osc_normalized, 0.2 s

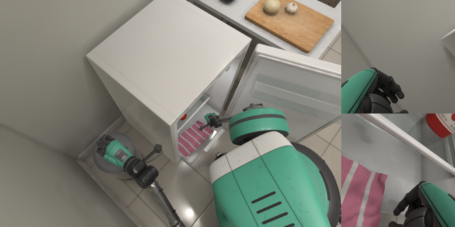R 187 -500 145, -22 14 -97, 34 -92 -21, 4, tips 15 33 124, 15 60 126, 6 43 74, -10 40 66, -22 39 60. L 691 -209 804, 55 -46 -70, -54 44 -72, 20, tips 15 -29 125, 21 -64 125, 4 -64 125, -12 -65 122, -28 -68 109. Camera 425 42 1637, 2 -40 -92, -100 5 -5

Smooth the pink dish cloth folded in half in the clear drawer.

[0.051, 0.025, 0.004, -0.025, -0.037, 0.028, 0.83, 0.000, -0.017, -0.004, 0.002, 0.016, 0.001, 0.000, 0.000, 0.000, 0.000, 0.000, 0.000, 0.000, 0.000, 0.000, 0.000, 0.000, 0.000, 0.000, 0.000, 0.000, 0.58, 0.000, 0.000, 0.000, 0.000, 0.000, 0.000, 0.000, 0.000, 0.000, 0.000, 0.000, 0.000, 0.000, 0.000, 0.000]
